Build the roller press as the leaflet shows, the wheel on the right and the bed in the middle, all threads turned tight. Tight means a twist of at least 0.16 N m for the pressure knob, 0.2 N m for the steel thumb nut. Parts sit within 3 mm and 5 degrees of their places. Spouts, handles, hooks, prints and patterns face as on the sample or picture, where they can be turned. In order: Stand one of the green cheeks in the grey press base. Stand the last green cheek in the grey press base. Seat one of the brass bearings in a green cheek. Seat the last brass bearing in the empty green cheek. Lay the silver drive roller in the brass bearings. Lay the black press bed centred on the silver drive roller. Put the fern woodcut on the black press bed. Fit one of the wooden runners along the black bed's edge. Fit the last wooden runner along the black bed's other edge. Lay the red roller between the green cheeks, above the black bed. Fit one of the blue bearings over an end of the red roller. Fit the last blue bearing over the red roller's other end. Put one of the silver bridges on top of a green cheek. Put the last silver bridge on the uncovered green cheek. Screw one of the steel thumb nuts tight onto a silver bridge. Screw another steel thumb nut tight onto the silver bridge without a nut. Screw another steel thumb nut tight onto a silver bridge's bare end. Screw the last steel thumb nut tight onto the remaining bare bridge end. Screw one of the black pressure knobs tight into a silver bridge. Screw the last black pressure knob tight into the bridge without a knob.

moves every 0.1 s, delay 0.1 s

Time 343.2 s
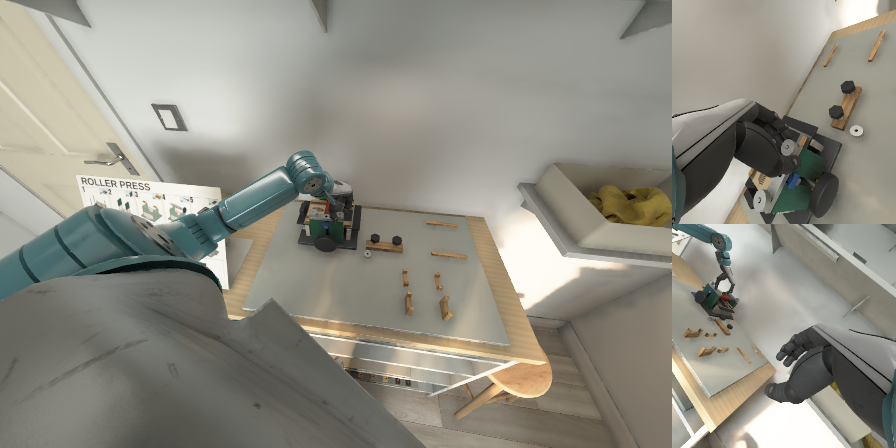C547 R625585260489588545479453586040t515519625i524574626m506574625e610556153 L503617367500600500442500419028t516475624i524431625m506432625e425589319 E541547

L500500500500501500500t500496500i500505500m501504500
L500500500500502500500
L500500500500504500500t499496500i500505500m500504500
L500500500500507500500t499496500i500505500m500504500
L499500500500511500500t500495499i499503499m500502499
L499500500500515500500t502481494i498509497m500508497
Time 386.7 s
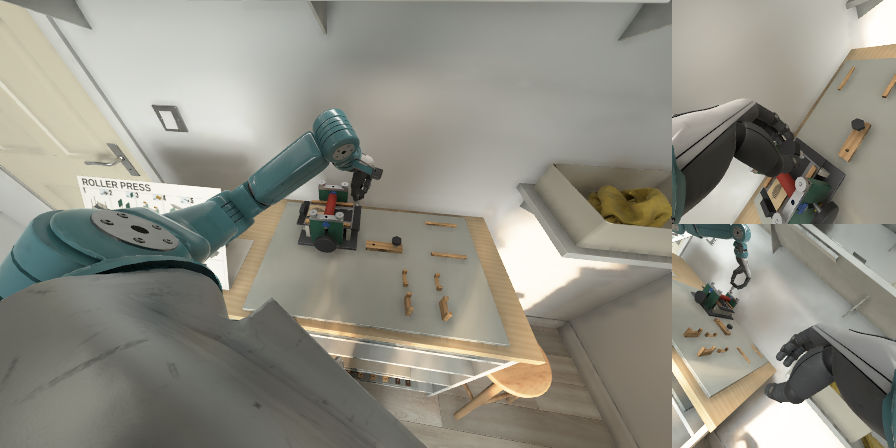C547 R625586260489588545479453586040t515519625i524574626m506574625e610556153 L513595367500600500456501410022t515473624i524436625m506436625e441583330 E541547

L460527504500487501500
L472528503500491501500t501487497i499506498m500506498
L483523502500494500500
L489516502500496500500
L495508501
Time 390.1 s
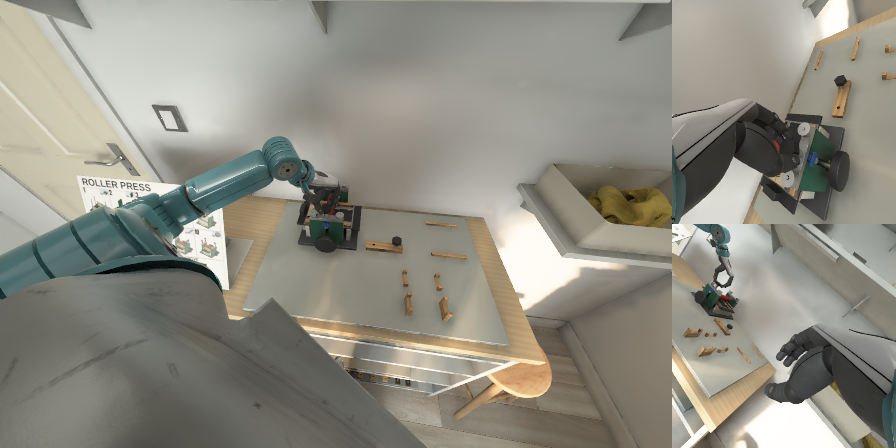C547 R625586260489588545479453586040t515519625i524574626m506574625e610556153 L493612369499600500422499438022t515472624i524435626m507435626e413576320 E541547

L499500499500552500500
L500500499500553500500t501484495
L500500499500555500500
L500500499500559500500
L500500499500546500500
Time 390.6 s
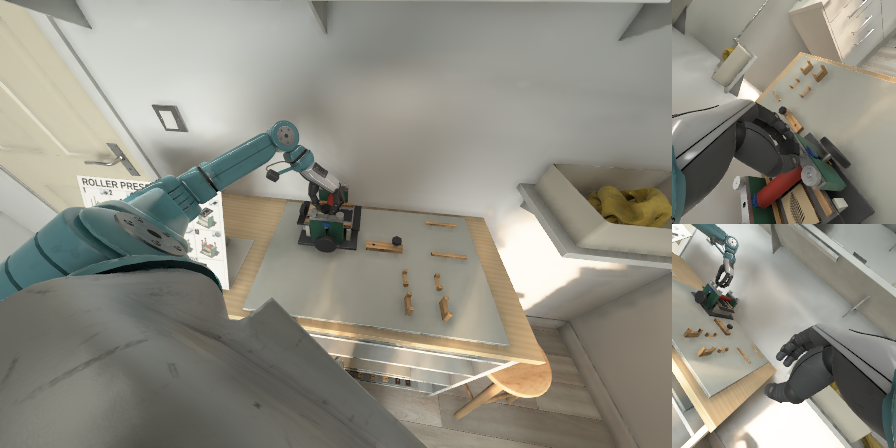C547 R625586260489588545479453586040t515519625i524574626m506574625e610556153 L493612369500600500404500529022t515472624i524436625m507435625e420573328 E541547

L500499499500522500500
hold
Lt501485496i498507498m499507497
L500499500500500500500t501483495i498508497m499508497
Lt502482495i498509497
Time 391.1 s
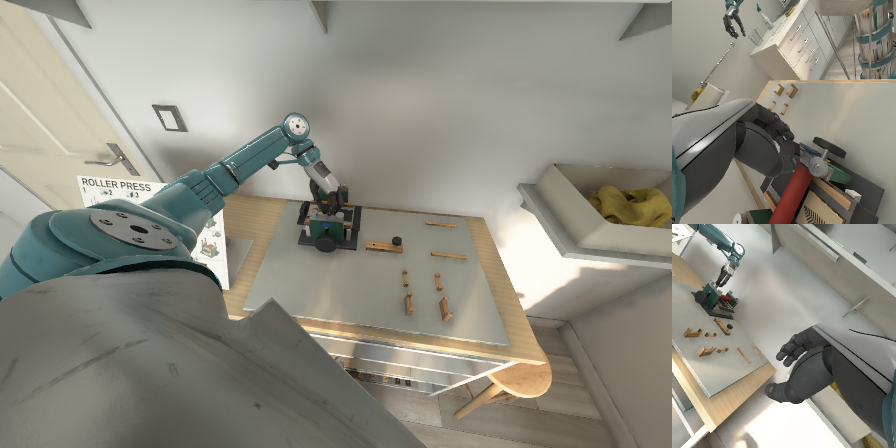C547 R625586260489588545479453586040t515519625i524574626m506574625e610556153 L493612368500600500418500557022t515473624i524436625m506436625e430573333 E541547

hold
L500500500t501487497i499506498m500506498
Lt500496499i500502499m500502499
L501500503500499500500t500501500i500499500m500499500
L500500513500494500500t500501500i500499500m500499500
L498500517500490500500t500502500i500498500m500498500
L488501501500488500500t500501500
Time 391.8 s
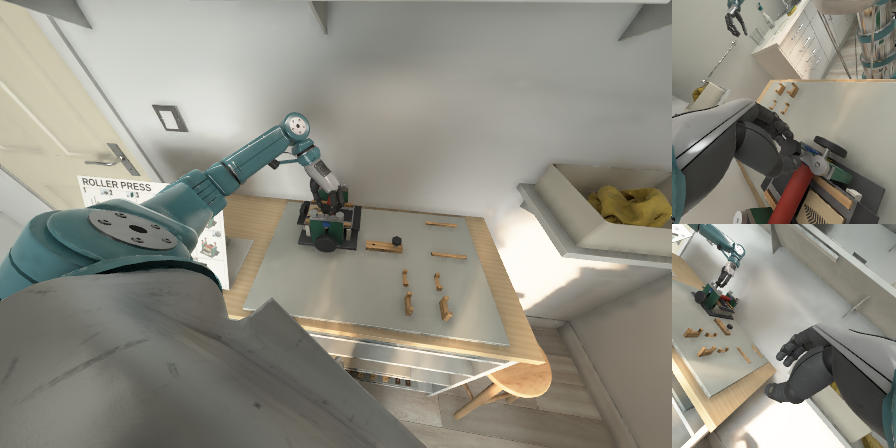C547 R625586260489588545479453586040t515519625i524574626m506574625e610556153 L494612370500600500416500555026t515474624i524433626m506434626e431573334 E541547

L483501481501488501500t499500500i499504499e459492484
L493501471500488501500t500499500i499507499
L507501477500488501500i499506499m500506498
L519500500500488500500i500501500m500506498
L521500521500488500500i500498500m500499499
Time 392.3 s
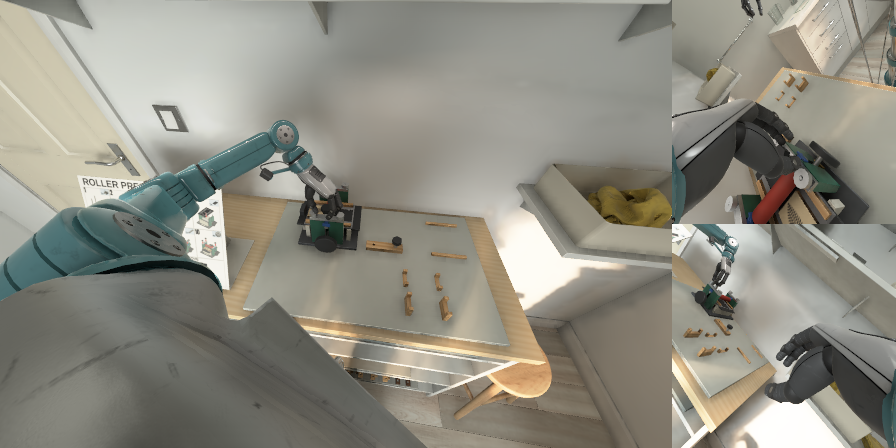C547 R625586260489588545479453586040t515519625i524574626m506574625e610556153 L492612364500600501406500535026t515475624i524434625m506432626e419571329 E541547

L508501530499488500500t500501500i500497500m500498500
L493501528500488499500t493496499
L483502509500488499500t492492499
L479500486501488500500t497496500
L490499470501488500500t500499500
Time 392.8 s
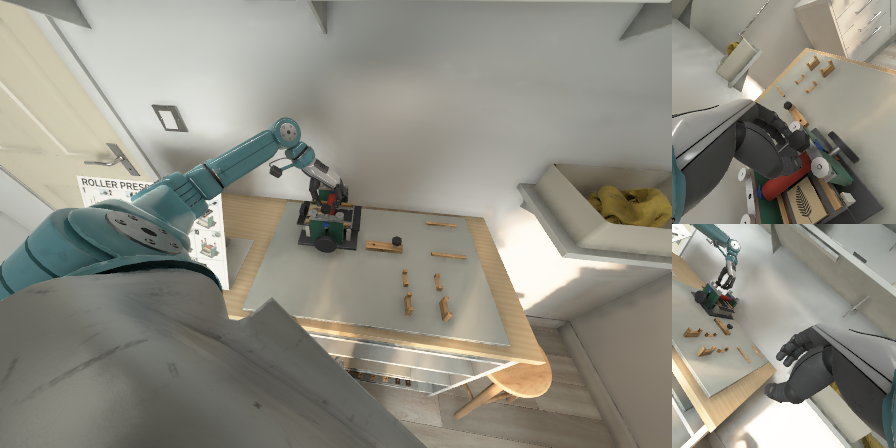C547 R625586260489588545479453586040t515519625i524574626m506574625e610556153 L493612373500600499401500513029t515476624i524431625m506432625e420572329 E541547

L504500468500489500500
L516501483499489500500i500506499m501505499
L520500506500488500500i500501500m501505499
L511501526500488500500m500501500
L495501532500489500500
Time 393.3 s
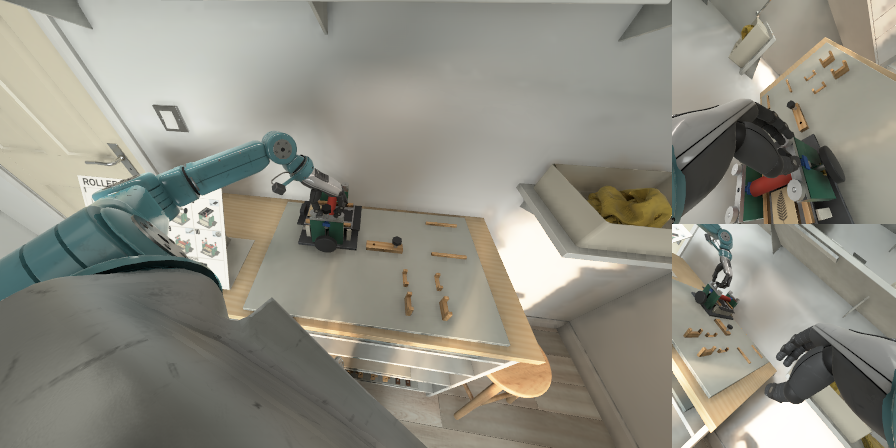C547 R625586260489588545479453586040t515519625i524574626m506574625e610556153 L496612365500600501400500491028t515475624i524432625m507431625e413569326 E541547

L481501522500488500500t494496500
L479501503500488500500t494493499
L489500480501488500500t498497500
L503500467500489500500t500499500
L516501472499489500500t501500500i500509499
